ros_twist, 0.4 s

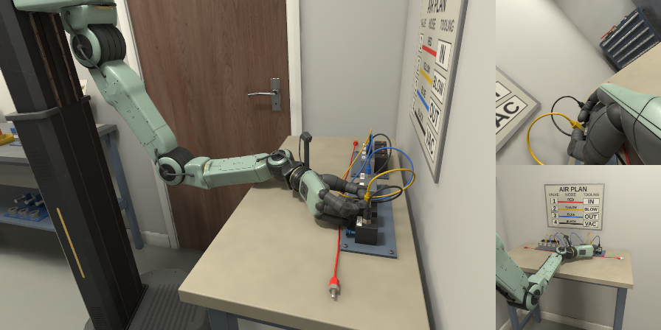R 757 -344 55, 93 -34 -14, -34 -94 0, 6, tips 23 39 129, 24 74 130, 8 53 83, -13 50 75. Camera 573 -934 411, -10 91 -39, 99 7 -9

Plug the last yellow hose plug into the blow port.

twist: {linear: {x: -0.041, y: 0.012, z: 0.014}, angular: {x: 0.01, y: 0.03, z: 0.02}}
gripper: {position: 0.016}
thumb: {thumb_x: 0.000, thumb_y: -0.001, thumb_z: -0.004}
index: {index_x: -0.001, index_y: 0.001, index_z: -0.001}
middle: {middle_x: 0.000, middle_y: 0.001, middle_z: 0.014}
ring: {ring_x: 0.000, ring_y: 0.000, ring_z: 0.008}
